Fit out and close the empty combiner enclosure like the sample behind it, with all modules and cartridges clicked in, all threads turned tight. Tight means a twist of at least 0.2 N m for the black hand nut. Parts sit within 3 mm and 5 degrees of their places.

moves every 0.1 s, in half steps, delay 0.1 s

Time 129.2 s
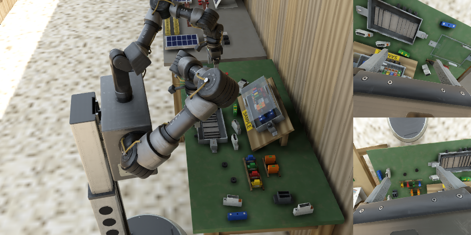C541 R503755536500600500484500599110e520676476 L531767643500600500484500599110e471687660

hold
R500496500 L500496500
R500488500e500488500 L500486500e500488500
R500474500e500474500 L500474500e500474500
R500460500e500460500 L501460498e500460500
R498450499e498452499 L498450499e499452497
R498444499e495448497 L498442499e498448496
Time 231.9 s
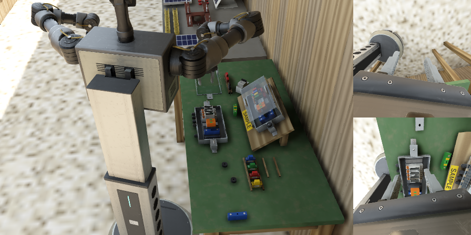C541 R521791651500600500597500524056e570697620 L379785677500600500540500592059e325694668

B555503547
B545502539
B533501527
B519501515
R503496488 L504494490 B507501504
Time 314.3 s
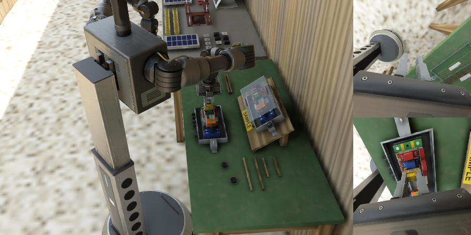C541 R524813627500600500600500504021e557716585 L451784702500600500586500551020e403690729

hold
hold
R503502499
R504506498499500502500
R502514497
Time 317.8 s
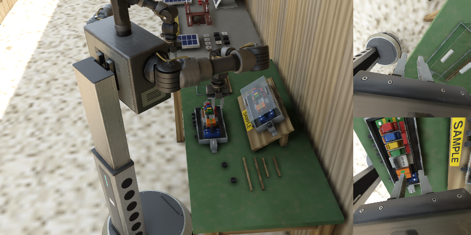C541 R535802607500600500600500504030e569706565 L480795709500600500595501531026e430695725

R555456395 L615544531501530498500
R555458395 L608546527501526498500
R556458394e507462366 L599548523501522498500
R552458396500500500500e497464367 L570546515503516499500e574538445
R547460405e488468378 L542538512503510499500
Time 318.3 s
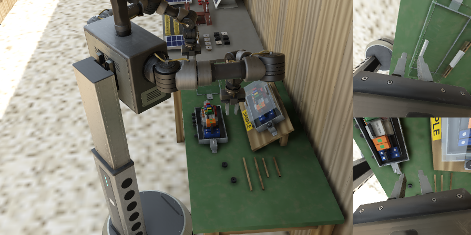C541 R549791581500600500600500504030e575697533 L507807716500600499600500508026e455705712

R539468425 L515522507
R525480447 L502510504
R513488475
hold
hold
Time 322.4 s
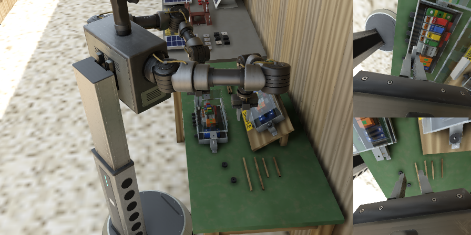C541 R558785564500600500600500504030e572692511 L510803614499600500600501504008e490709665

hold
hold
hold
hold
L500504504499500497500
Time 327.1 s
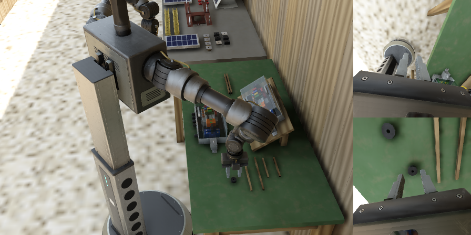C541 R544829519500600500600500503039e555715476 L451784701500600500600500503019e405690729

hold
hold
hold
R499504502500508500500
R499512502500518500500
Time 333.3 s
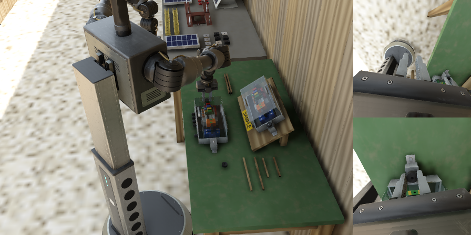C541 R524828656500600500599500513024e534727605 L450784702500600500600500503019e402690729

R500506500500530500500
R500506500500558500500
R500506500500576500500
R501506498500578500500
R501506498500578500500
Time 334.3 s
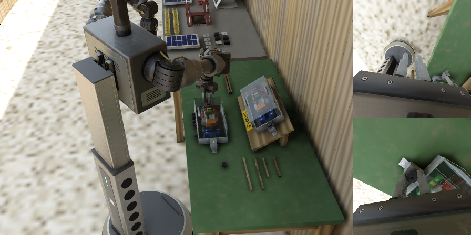C541 R524828656500600500580500440024e535732603 L450784702500600500600500503019e402690729

hold
R500496500
R500474500
R500448500500500500506
R500422500
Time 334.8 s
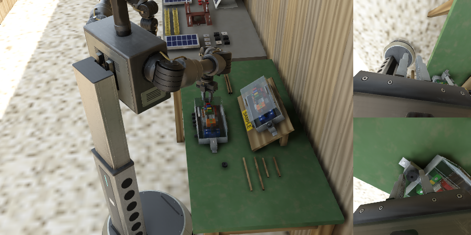C541 R524825656500600500580500440033e535732602 L450784702500600500600500503019e402690729

R500410496500498500500e533428499
R502402473500490500500e550406484
R506406440500480500500e564394469
R511434401499472502500e576420441
R515468373497466501500
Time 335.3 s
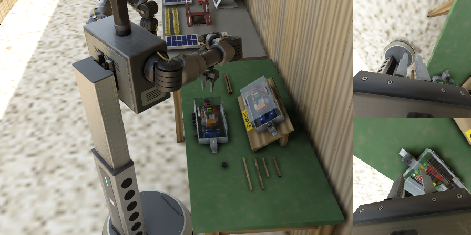C541 R524803649501600501585500447039e546713599 L450784702500600500600500503019e402690729

R517496358497462501500
R518512356499456502500
R516522360499454502500
R514522359499452502500
R513522360498450499500
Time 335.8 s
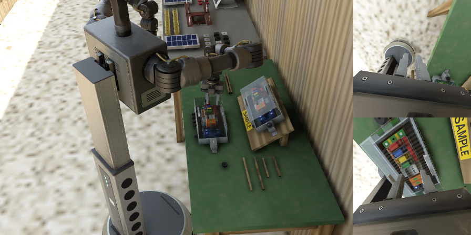C541 R529804615500600501598500479039e564708577 L450784702500600500600500503019e402690729

R514522359498450499500
R516522360498450499500
R517520362499450502500
R514520363499452502500
R515522361499454502500
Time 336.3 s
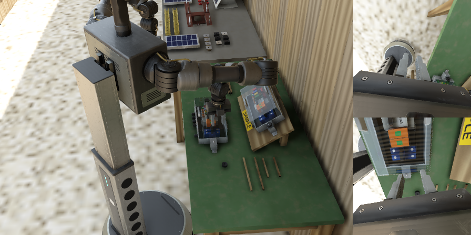C541 R533809581500600501597500522039e573712548 L450784702500600500600500503019e402690729

R514530363498456499500
R514540367498458499500
R513558384500464500500
R511574401500470500500
R510574434500478500500
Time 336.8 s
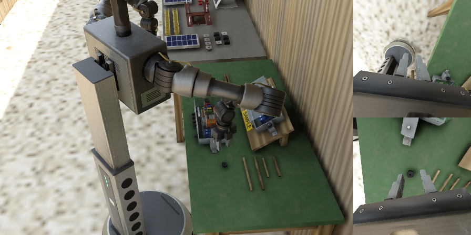C541 R536819549500600500584500554039e571718510 L450784702500600500600500503019e402690729

R506560468500484500500
R502534492
hold
hold
hold
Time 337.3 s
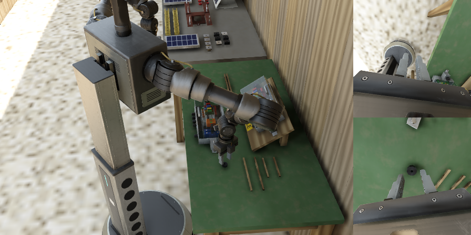C541 R537830543500600500579500561039e566724499 L450784702500600500600500503019e402690729

hold
R500500500
R499502502500498500500
R499506502500490500500
R499512502500482500500e501502510
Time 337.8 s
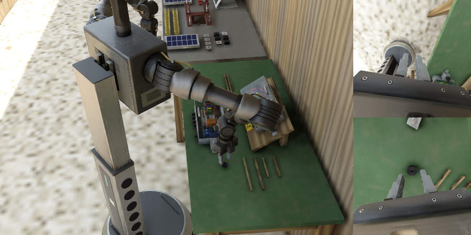C541 R537830543500600500578500562039e566724499 L450784702500600500600500503019e402690729

R498522499500470500500
R500530500500466500500
R498536499500474500500
R500532500500488500461
R500520500
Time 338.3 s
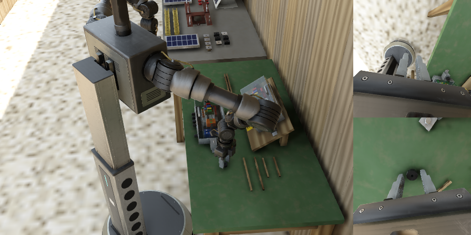C541 R537836543500600500563500578039e566727501 L450784702500600500600500503019e402690729

R500508500
hold
hold
hold
hold
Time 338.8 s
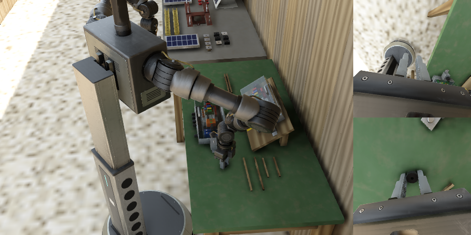C541 R537838543500600500563500578026e565729502 L450784702500600500600500503019e402690729

hold
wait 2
R499478506 L519506488500496500515
R495454516500502500500 L539514475500494500500
R487436544500506500500 L568522458500488500500
R478432571500512500500 L587530446500484500500
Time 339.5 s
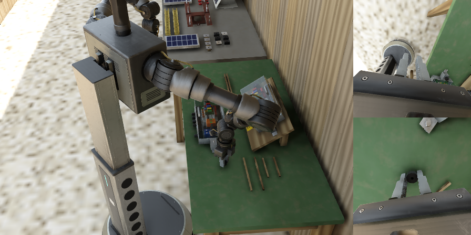C541 R536834544500600500563500578025e566727502 L454785700500600500600500505023e407691729

R471430593500516500500e533480629 L602534438500478500500e633518474
R469434600498516499500e533474649 L604536435500476500500e632522461
R467442604498516499500e522472659 L604536435500472500500e625526453
R466456597500514500500 L603536432498470499500
R477490568500510500500 L604536430501470498500
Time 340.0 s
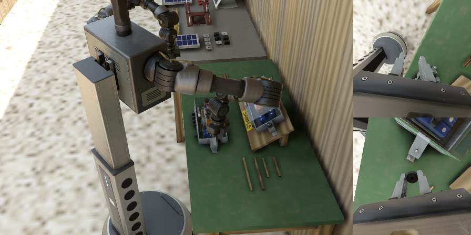C541 R530818565500600500572499570025e573721531 L477793685499600500597501523034e438696722

R489520533 L604534430501470498500
R496526510 L606534431501472498500
L607534430500472500500e589532424
R500502500 L605536433500474500500e588532414
L598540436501476498500e579536410
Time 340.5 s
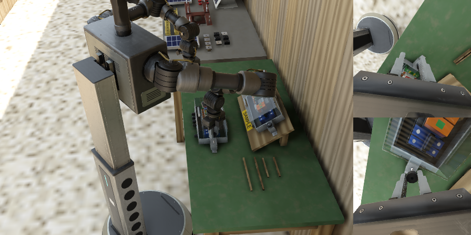C541 R526819575500600500575499566025e572723543 L504802668499600500588500547034e464705705

L587548446499480497500e563542417
L569558456499486497500
L541560476501492498500
L515552491
L501532503
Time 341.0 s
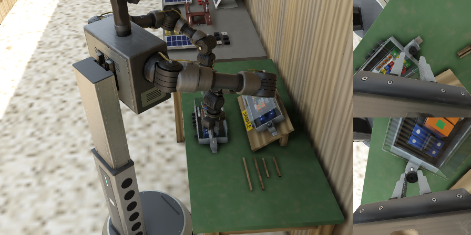C541 R526819575500600500575499567025e572723543 L523815656500600500580500560034e479716685

L498512503
hold
hold
hold
hold
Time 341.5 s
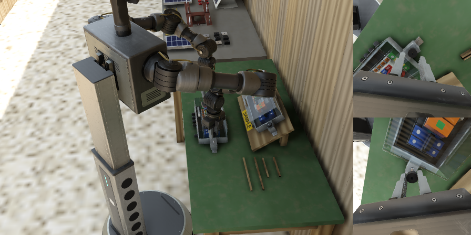C541 R526819575500600500575499567025e572723543 L523819656500600500580500560034e479719684

R501518498499500502500
R501534498
R499540497
R501532498
R501524498
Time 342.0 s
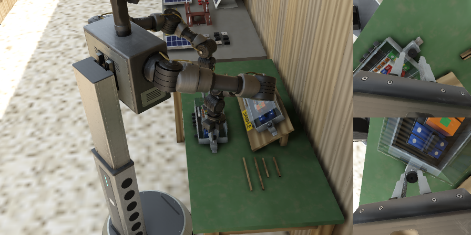C541 R526824574500600500575501567025e571727541 L523819656500600500580500560034e479719684

R500518500
R500512500
hold
hold
hold
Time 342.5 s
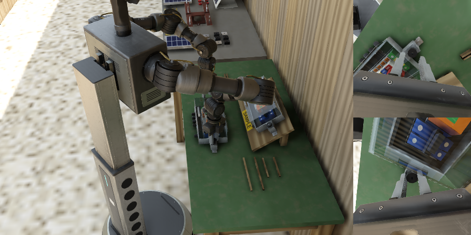C541 R527828574500600500575500567025e570730540 L523819656500600500580500560034e479719684

R500502500 L500516500500502500500
R500506500 L500532500500504500500
R500506500 L500542500
R500506500 L500540500
L502534501
L500528500500500500466
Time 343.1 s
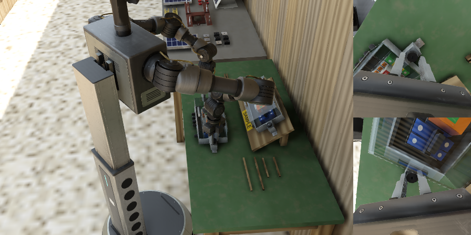C541 R527828574500600500575500567025e570730540 L524826656500600500581500559034e479724682

L502516501
hold
hold
R500508500500508500500 L500504500500508500500
R501508498500550500500 L500504500500542500500
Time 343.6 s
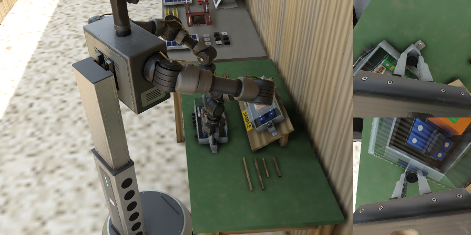C541 R527828574500600500575500567025e570730540 L524829656500600500581500559026e479726680

R501508498500594500500 L500504500500582500500e512476491
R501508498500622500500 L500504500500606500500
R501508498500626500500e496512495 L500504500500612500500
R501508498500628500500e496510495 L500504500500612500500e509484494
R503508499500626500500e497512493 L500504500500612500500e502496497
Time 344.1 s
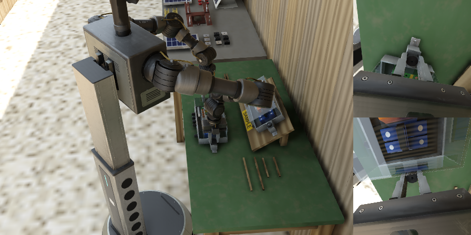C541 R527828574500600500600500499025e569732538 L524829656500600500600500499026e482721679

R503508499500628500500e495514490 L500504500500612500500e500504500
R503508499500628500500e495516490 L500504500500612500500e497508501
R502508497500628500500e495514490 L500504500500612500500e497504501
R502508497500628500500 L500504500500612500500e500502500
R502508497500628500500 L500504500500612500500e500502500
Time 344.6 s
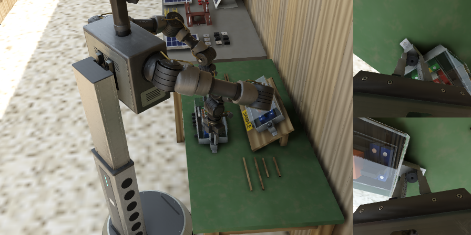C541 R527828574500600500548500412025e569734537 L524829656500600500558500418026e482720678

R502508497500628500500 L500504500500612500500e499504502
R502508497500628500500 L500504500500612500500e500502500
R502508497500628500500 L500504500500612500500e500502500
R502508497500628500500 L500504500500612500500e497504501
R502508497500628500500 L500504500500612500500e496504502
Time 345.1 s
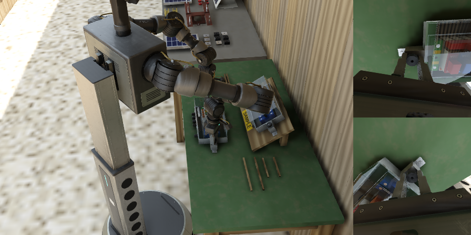C541 R527828574500600500445500417025e568736535 L524829656500600500467500406026e482720678

R500508496500628500500 L500504500500612500500e501502498
R500508496500628500500 L500504500500612500500e500500500
R500508496500628500500 L500504500500612500500e500502500
R500508496500624500500 L500504500500610500500
R500508496500606500500 L500504500500596500500
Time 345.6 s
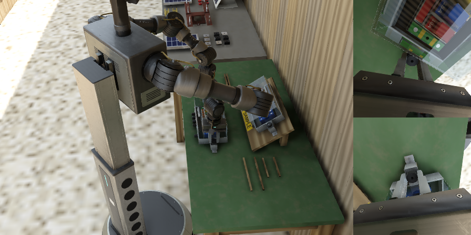C541 R527828574500600500400500510025e567738534 L524829656500600500404500472026e482720678

R499508497500584500500 L500504500500578500500
R499508497500550500500 L500504500500548500500
L500504500500522500500
hold
hold
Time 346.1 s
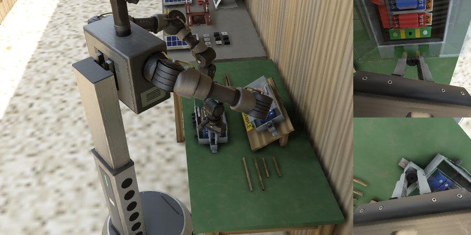C541 R527829574501600500423500564025e566740532 L524829656500600500404500526026e484717676

R499508497499500502510 L500504500500500500510
R499508497499500502507 L500504500500500500506
hold
L500502500
R500496500501492498500 L500496500500492500500
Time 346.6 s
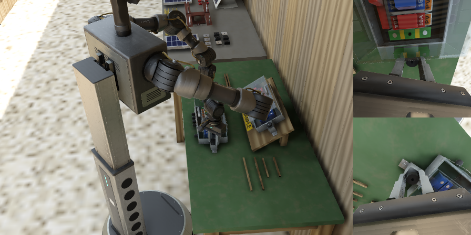C541 R527830574500600500423500564032e566741532 L524830656500600500404500527032e484717676

R500488500501454498500e512472515 L498488499500460500500
R500480500500410500500e517458522 L499482502501422498500
R500478500500382500500e516460519 L501480503501400498500
R499482497500376500500 L500484504500394500500
R500490493500376500500 L499490506500394500500
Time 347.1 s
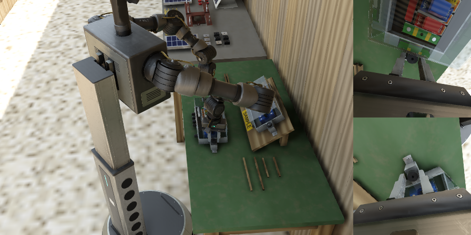C541 R527826574500600500400500508032e568735535 L524826656500600500403500475032e482718679

R501494491498376499500 L499494506500394500500
R500500493498376499500 L500500504500394500500
R499500497500376500500 L501502503498396499500
R500500500500376500500e502492504 L499502502500394500500
R500500500500376500500 L499500502500394500500
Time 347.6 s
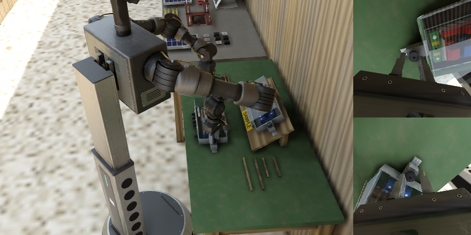C541 R527825572500600500444500417032e569733535 L524825657500600500460500409032e478724683

R500500500500374500500 L499500497500394500500
R500500500500374500500e502492508 L500500500500396500500
R500500500500376500500 L500500500500396500500
R499500502500378500500 L500500500500396500500
R500500504501376498500 L499500497500394500500e495516497
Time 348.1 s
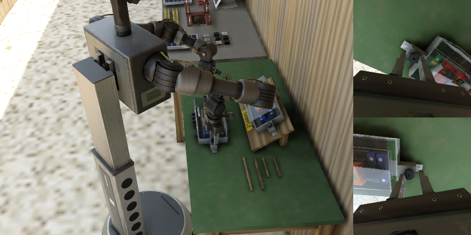C541 R527825572500600500545500411032e570731536 L524825657500600500547500412032e475731683

R499500509501376498500 L501502491500394500500e501502494
R500506507500376500500 L501506491500396500500e505502491
R500514504498376499500 L500514493500394500500
R499522502500376500500 L499520497500394500500
R499522502500380500500 L500522500500398500500
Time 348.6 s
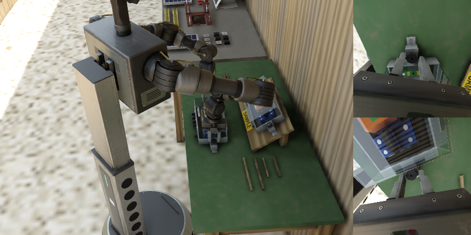C541 R527827574500600500600500496032e570730539 L524827656500600500598500483032e474734682

R500514500500406500500 L500516500500418500500
R500506500500436500468 L498508499500442500469e502502497
R500500500500468500500 L498500499500470500500e506490501
R500500500 L500498500
L500498500500498500500
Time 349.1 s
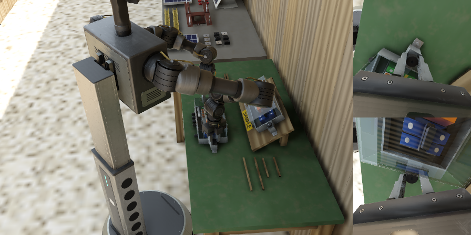C541 R527829574500600500585500553032e569732539 L524830656500600500594500535026e474738681

hold
hold
hold
hold
R500500500500506500500 L500498500500508500500
R500500500500546500500 L500498500500546500500
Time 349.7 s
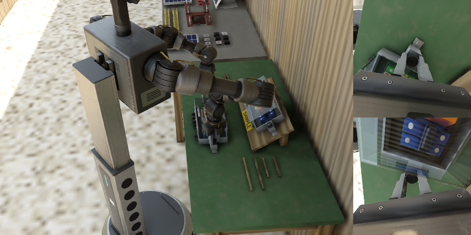C541 R527829574500600500585500553026e569732539 L524830656500600500594500535026e474738681

R500500500500588500500 L500498500500588500500
R500500500500616500500 L500498500500614500500
R500500500500620500500 L500498500500618500500
R500500500500620500500 L500498500500618500500
R502500501500620500500e499504494 L500498500500618500500
